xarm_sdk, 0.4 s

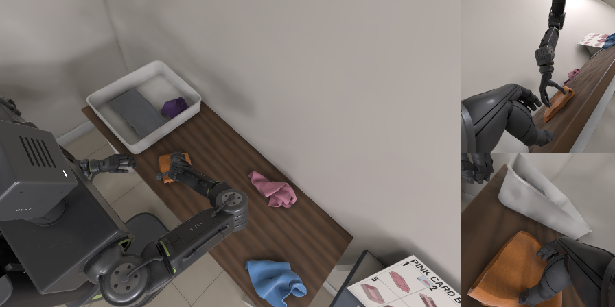R 407 86 825, 0 -1 -100, 53 85 -1, 67, tips 13 -1 105, 18 79 106, 3 79 105, -11 80 102, -24 80 90. L 252 198 852, 62 -35 -71, -61 35 -71, 46, tips 12 -11 104, 18 -69 105, 3 -69 105, -11 -69 102, -23 -70 91. Base. Camera 188 -304 1828, 40 24 -89, 70 -70 13
right.set_servo_cartesian([406.8, 85.7, 824.9, -179.5, 0.1, 148.1])
right.set_gripper_position(711)
right.move_thumb(12.9, -0.8, 104.6)
right.move_index(17.6, 79.4, 105.7)
right.move_middle(3.5, 79.1, 105.2)
right.move_ring(-10.8, 79.8, 101.6)
right.move_little(-23.7, 80.4, 89.7)
left.set_servo_cartesian([252.4, 198.1, 851.7, -135.0, 0.1, -119.6])
left.set_gripper_position(480)
left.move_thumb(12.4, -10.5, 104.5)
left.move_index(17.7, -68.6, 105.4)
left.move_middle(3.3, -68.7, 105.1)
left.move_ring(-10.7, -69.0, 102.0)
left.move_little(-23.0, -70.4, 91.3)
base.move(0.0, 0.0, 0.0)

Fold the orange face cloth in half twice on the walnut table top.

right.set_servo_cartesian([396.7, 87.4, 822.4, -179.1, 0.0, 165.0])
right.set_gripper_position(721)
right.move_thumb(11.7, -1.5, 104.5)
right.move_index(17.9, 78.3, 105.5)
right.move_middle(4.0, 80.0, 105.5)
right.move_ring(-9.8, 79.9, 102.6)
right.move_little(-23.2, 80.1, 89.6)
left.set_servo_cartesian([252.5, 198.1, 851.6, -135.0, 0.1, -119.6])
left.set_gripper_position(483)
left.move_thumb(12.5, -10.3, 104.5)
left.move_index(17.7, -68.8, 105.4)
left.move_middle(3.3, -68.6, 105.0)
left.move_ring(-10.7, -68.6, 102.4)
left.move_little(-23.0, -70.6, 91.3)
base.move(0.0, -0.1, 0.0)
